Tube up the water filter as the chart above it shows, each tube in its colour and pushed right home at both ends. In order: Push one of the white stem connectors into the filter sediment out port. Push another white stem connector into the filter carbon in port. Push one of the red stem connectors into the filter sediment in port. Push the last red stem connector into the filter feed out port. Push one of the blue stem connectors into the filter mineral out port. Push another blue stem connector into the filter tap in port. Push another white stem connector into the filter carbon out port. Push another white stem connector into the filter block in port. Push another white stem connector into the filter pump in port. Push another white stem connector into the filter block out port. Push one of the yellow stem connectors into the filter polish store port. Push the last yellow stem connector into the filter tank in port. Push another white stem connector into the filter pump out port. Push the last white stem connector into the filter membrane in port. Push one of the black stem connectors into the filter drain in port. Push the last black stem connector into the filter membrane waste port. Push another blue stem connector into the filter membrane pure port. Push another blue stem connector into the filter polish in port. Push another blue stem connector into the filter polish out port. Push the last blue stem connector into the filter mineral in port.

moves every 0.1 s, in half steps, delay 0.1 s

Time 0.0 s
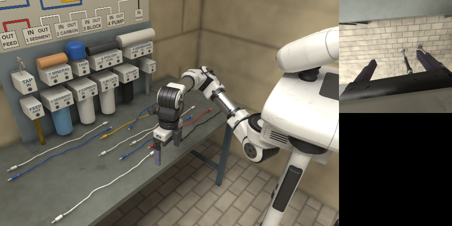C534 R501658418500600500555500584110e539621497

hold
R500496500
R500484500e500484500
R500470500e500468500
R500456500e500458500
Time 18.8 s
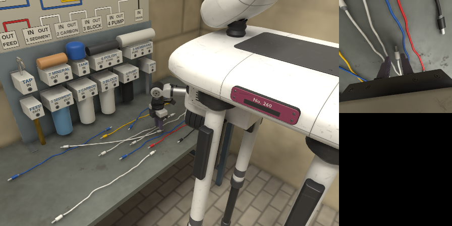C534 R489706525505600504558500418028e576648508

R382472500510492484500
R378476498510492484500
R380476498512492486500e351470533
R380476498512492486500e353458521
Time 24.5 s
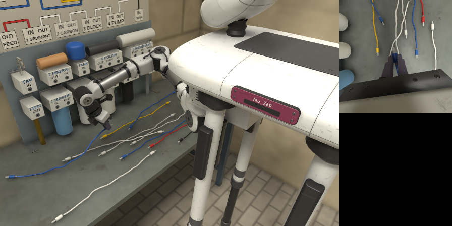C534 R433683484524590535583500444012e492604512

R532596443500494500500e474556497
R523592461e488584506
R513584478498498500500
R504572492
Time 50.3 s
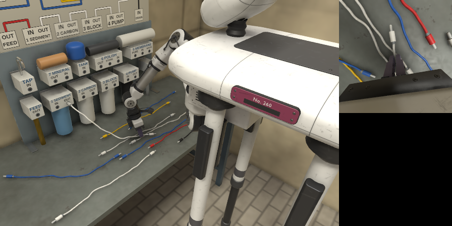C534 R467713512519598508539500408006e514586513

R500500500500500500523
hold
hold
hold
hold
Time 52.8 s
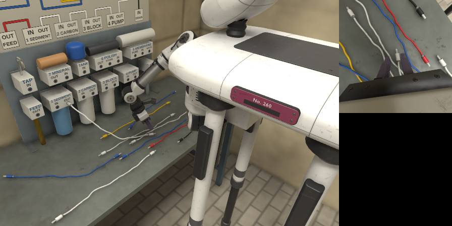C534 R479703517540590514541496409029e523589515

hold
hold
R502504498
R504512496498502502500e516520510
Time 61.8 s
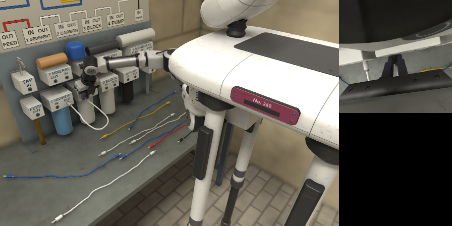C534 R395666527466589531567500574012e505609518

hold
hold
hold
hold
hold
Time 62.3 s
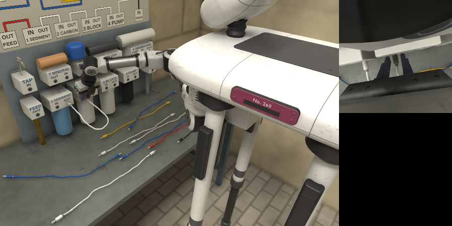C534 R395666527466589531567500574028e505609518

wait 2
R504492496e502486498
R512480490
R528462485500498500500
R547448481498494500500
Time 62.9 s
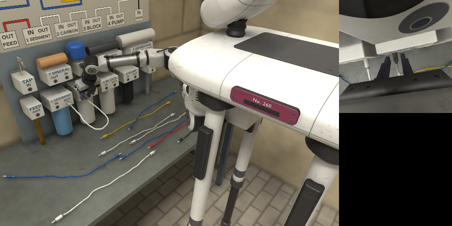C534 R398662525465589531567500575028e508605518

R574444490498484500500
R602444505500474498500e614474510
R618448516500468498500e634484506
R619450520498466498500e638496498
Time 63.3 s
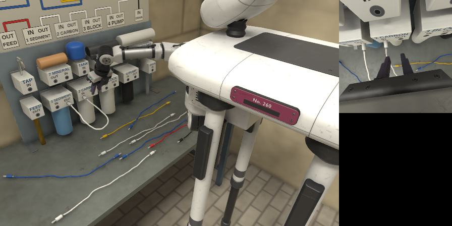C534 R418650525461589525554500584028e530601520

R621454520498464500500e634508490
R621454520498464500500e629516482
R621452522500464498500e619520476
R621452522500466498500e607526471
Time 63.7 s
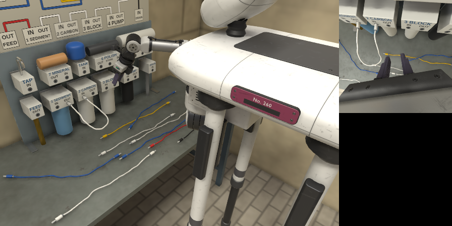C534 R443640529457589514530500595028e558603517

R621452520498466498500e599526467
R623452522498464498500e585528467
R623452522500464498500e577526464
R621454522500464500500e565526466
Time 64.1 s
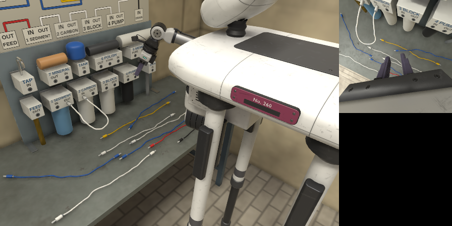C534 R469630534456590503506500600028e577609509

R623454520498464498500e555520468
R626460516498462498500e547518469
R626476506500456498500e545524469
R620498492500450498500e547518463
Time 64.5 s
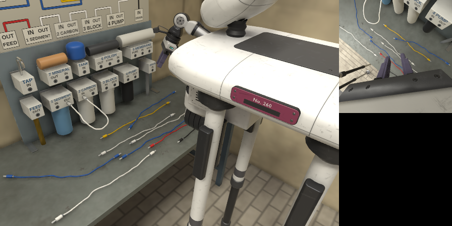C534 R495622537457590490478500597028e588614502

R587542467500450498500e547524461
R546580445500456498500e539548469
R504604434500466498500
R476608435500474500500
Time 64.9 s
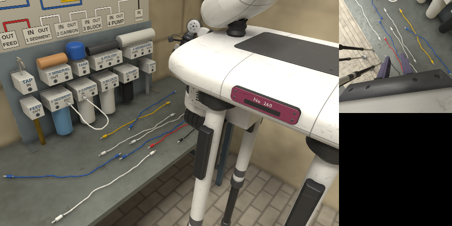C534 R507633529463590479451500587028e595619497

R462608435498480500500e502564496
R456606437498484498500e496552500
R456604437500486498500e494550500
R454604437500486500500e488556502
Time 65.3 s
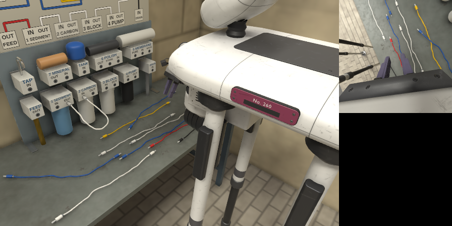C534 R497659513467591473438501578028e596636496

R456606437500486500500e484558502
R456606437500486500500e480558503
R460604443502486500500e480556501
R464604449502488500500e480554499
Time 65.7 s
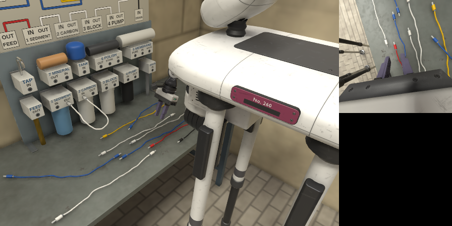C534 R488682500470591470430500571028e592649496

R473602461500492500500e480548495
R483594473500494500500
R492570488
R498544496
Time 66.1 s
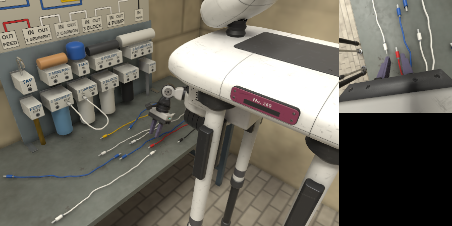C534 R484701494471591469427500568028e589658494

R500522500
hold
hold
hold
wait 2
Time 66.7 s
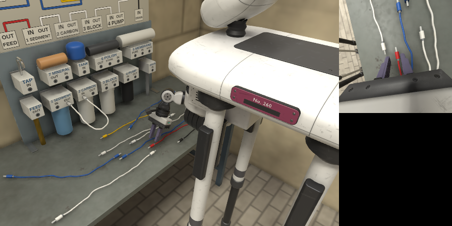C534 R484703494471591469427500568028e589659494

hold
R496512498
R490528498
R490546498
R494554500
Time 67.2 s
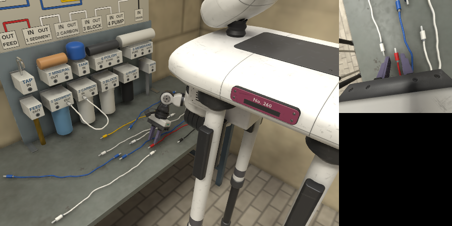C534 R483707493471591469427500568028e588661494

R498542500
R500522500500502498500
hold
hold
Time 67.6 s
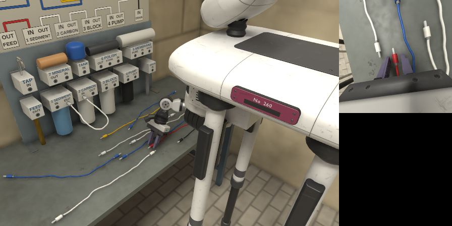C534 R482714493471591469427500568028e588664492

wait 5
R502506500500500498472
hold
hold
hold
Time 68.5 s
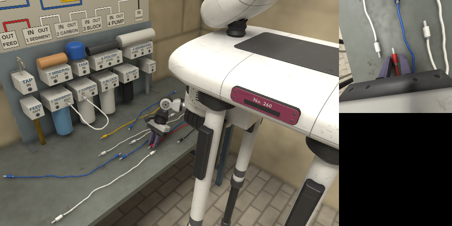C534 R482714493471591470427500569015e588664492

hold
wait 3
R502494496
R500476496
R492444494500502500500
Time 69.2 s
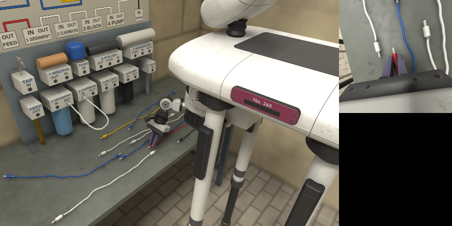C534 R482713493472591470427500569012e587663493

R482416487500506502500e493470524
R467402475500514500500e479466537
R451400464498520500500e461468547
R437402454498526500500e444470556
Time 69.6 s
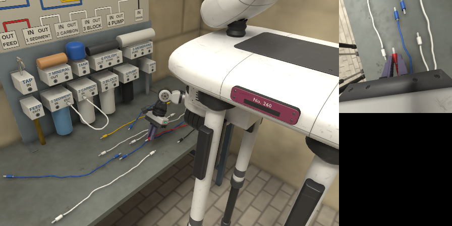C534 R479698490470591471431500572012e585658498

R430402448500530502500e428464562
R426404444500530502500e414454567
R426404446498530502500e402442565
R426404446498530502500
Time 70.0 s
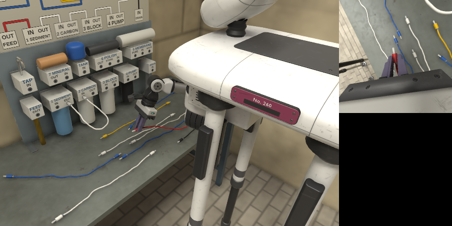C534 R465678480465591478447500585012e570650511

R426404446500530502500
R426406446500530502500
R428404446498530500500e375396528
R428404446498530500500e382390512
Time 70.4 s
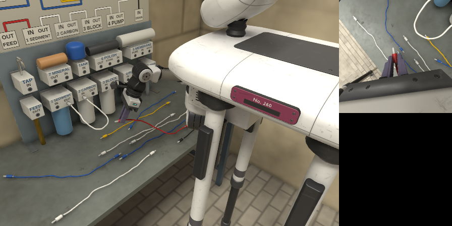C534 R449657468460591486467500594012e546634522

R428404446500530502500
R424406448500532502500
R419410453500536502500
R409422469500544502500e399398453
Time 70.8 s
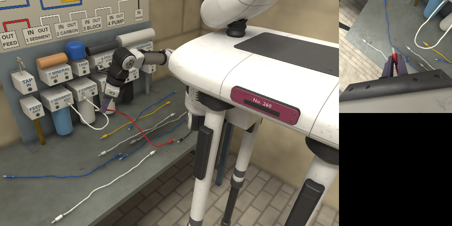C534 R434637457458591495488500599012e520610521

R400440489500552502500e412408447
R405486527500554502500e435446460
R416534563500554502500e461484479
R437570588500546502500e484516500
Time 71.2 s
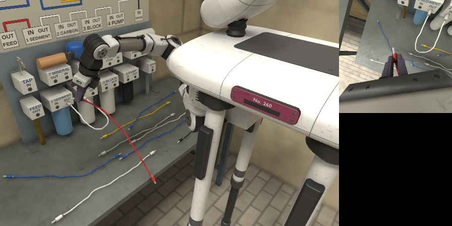C534 R414625454458590510524500597012e501592512

R457584595502536502500e498532512
R469592597502532500500e502540516
R471592595500530500500e503542516
R467590593500526500500e496544512
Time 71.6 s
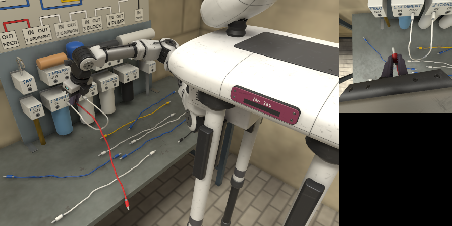C534 R403641473462590522551500586012e499597512

R461580591500524500500e490542508
R455566583500518500500e484538503
R454552573502512500500e478534499
R460534555e482524497
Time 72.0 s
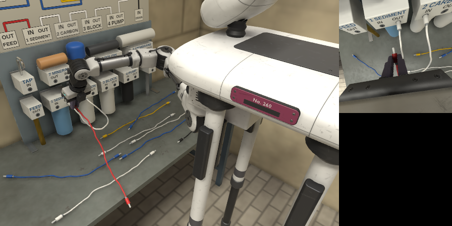C534 R395657491467590528565501576012e496605514

R473520533e484514496
R488508516500500500500
hold
hold
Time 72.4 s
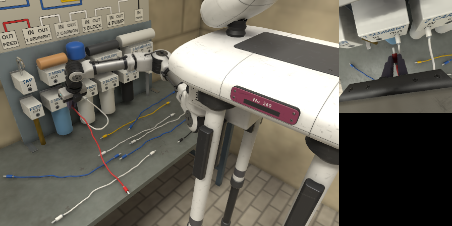C534 R388662499468590529567500574012e492609513

R500500500
hold
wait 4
R492502496
R480506493
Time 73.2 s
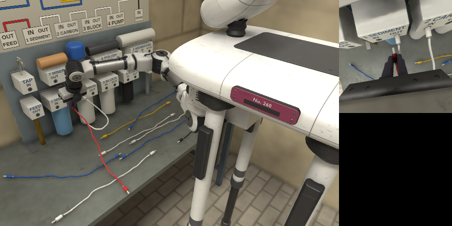C534 R388662499467590529567500574012e492609513

R464510487
R454510485
R458508485
R470506491
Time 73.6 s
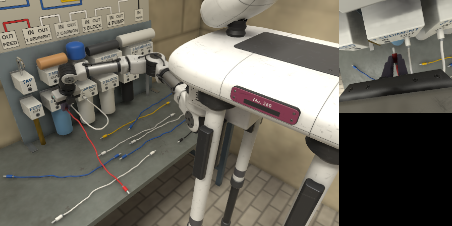C534 R380664496468590529567500574012e486611510

R482506499
R486508510
R488508512e494500496
R488508512
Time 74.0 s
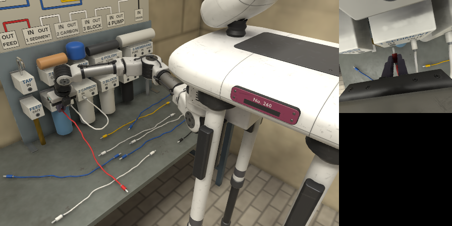C534 R376665497468590529567500574012e482612508

R488504512
R488502512
R492500508
hold
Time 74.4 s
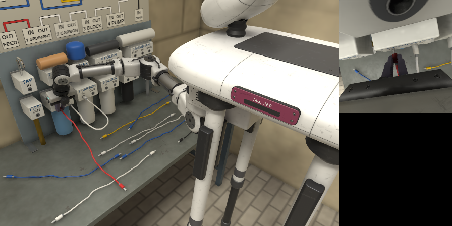C534 R374666499468590529567500574012e480613507

R498500504502500502500
R498500502
hold
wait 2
R492500510
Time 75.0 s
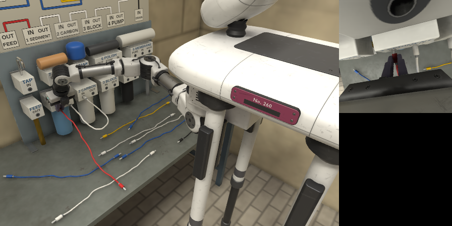C534 R374666499467590530567500574012e480613506

R486500516
R481500517
R479500519
hold
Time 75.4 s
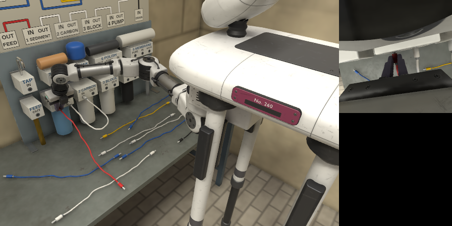C534 R372666500469591529567500574012e479614506

hold
R494500506
R500500502
R500500500
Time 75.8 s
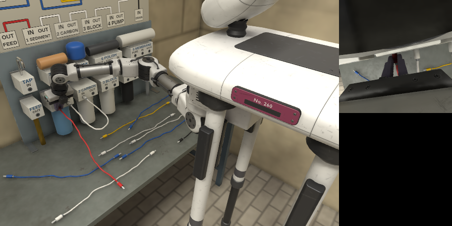C534 R372666500468590529567500574012e478614505

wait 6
R500500500500500500516
hold
hold
hold
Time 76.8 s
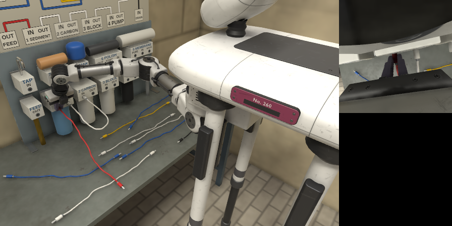C534 R372666500467590530567500574012e479614506

hold
hold
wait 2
R504492496
R512482490500498500500e510484504
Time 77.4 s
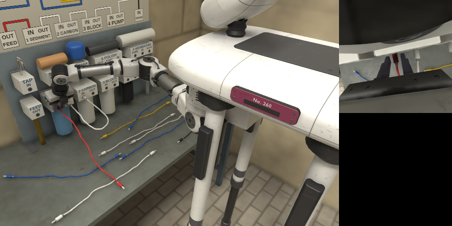C534 R372666500467590530567500574028e479613506

R529468479500490500500e526472513
R545462471500478500500
R559478472498454500500
R565500476498432500500
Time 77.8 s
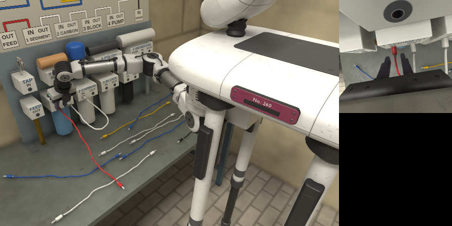C534 R378660496465590527561500579028e485609509

R567514480500422500500e593530547
R565520482500420500500e583532537
R565522482500418498500e579540530
R565522482498418498500e565544522
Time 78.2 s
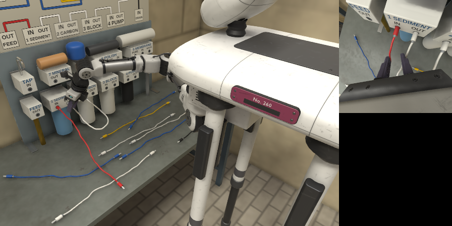C534 R393663491456590503505500600028e507617520

R565520482498420498500e556544516
R565522482500420500500e546550511
R565520482500420500500
R565522482500420500500e526538503
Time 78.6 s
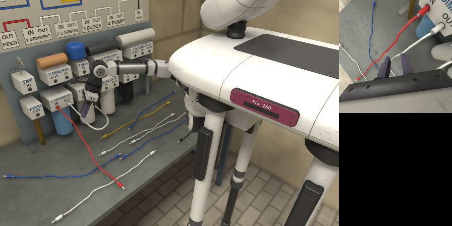C534 R405666488461590481455500589028e516624522

R565522484500420498500e518532503
R565522484500418498500e510526500
R567522482500418500500e506524500
R565516482500420500500
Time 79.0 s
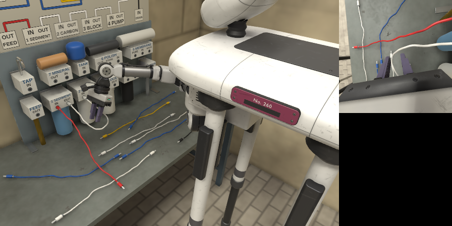C534 R419671484479590462413500550028e520632523

R565520482500420500500
R565520484500420500500e494510498
R565522484500420500500e492504498
R565520484502420500500e490504498
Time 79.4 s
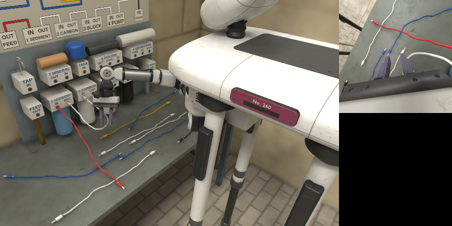C534 R433675481503590457400500493028e520636522

R565522482502420500500e490484500
R565520484500420500500e496446504
R565518484500420500500e496438504
R565520484500420500500e492438500
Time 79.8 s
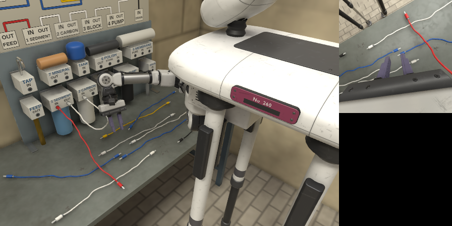C534 R449680477528590468425500433028e519628523

R565526484500420500500e492456498
R563534484500422500500e492458498
R554556486500432500500e490484498
R542568489500446500500e492510500
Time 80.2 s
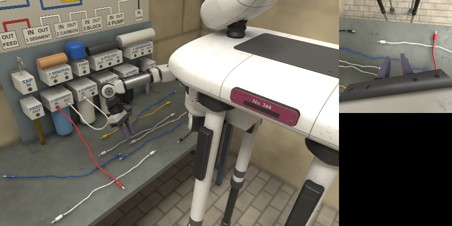C534 R461685474540590486468500405028e518621522

R524562493500468500500e496524502
R508540498e492518502
R502520500
R500508500
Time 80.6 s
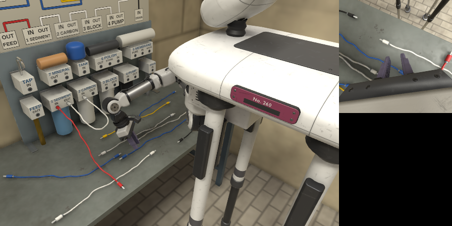C534 R467697473543590497494500400028e516623522

hold
hold
hold
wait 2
R496496486500506500500
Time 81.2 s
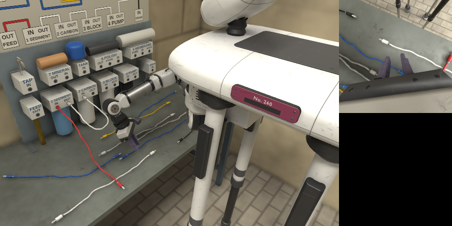C534 R467698473542591497493500400028e516624522

R491494468500514502500
R482488437500528504500
R475484411502540506500e462506493
R471480395502546506500e450500488
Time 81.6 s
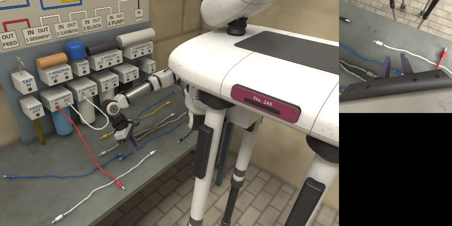C534 R465697466540591493482500402028e513626522

R467480389502548506500e446504486
R467484389504550508500e443506482
R469494393504550506500e439506478
R473522413502540504500
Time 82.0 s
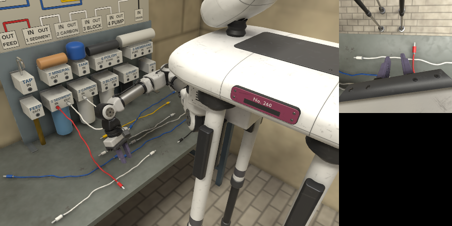C534 R458693443531593482450501413028e502626518

R478548441502528504500
R487550472500516502500
R494534492
R498518500500502502500
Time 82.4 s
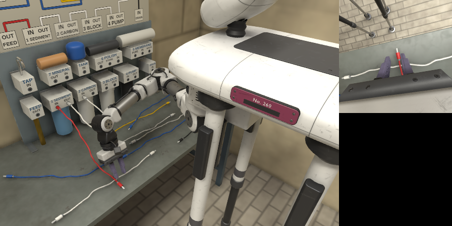C534 R454701429525594477432500427028e493632515

hold
hold
hold
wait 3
R500508500
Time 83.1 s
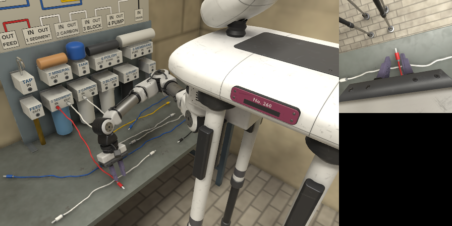C534 R454702429524594477432500427028e493632515

R498520498500498500500e492502496
R496536498
R496546500502498500500
R496546500
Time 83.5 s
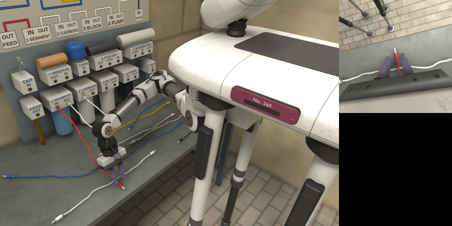C534 R453708429524594478432500426028e492633514

R496538502
R498524502
R500512502
R500506500
